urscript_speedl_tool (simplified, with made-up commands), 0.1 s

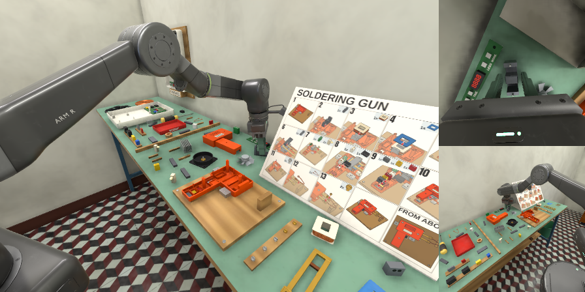R 146 376 674, 13 99 -4, -30 0 -96, 38. Base. Camera 402, -3 47 88, 100 5 0

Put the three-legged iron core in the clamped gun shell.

speedl(in_tool([0.000, 0.000, 0.000, 0.00, 0.00, 0.00]), a=5)
rq_move(255)
set_base([0.000, 0.000, 0.00])
